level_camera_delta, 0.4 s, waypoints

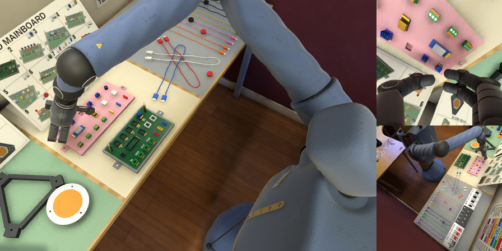R -407 819 486, -43 90 7, 3 9 -100, 16, tips 0 -20 159, 15 19 160, -15 19 160. Base. Camera 1618, 2 85 52, 100 -3 0

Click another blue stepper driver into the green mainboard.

R504501504482555507501t500500500i500499500m500499500 B500500500
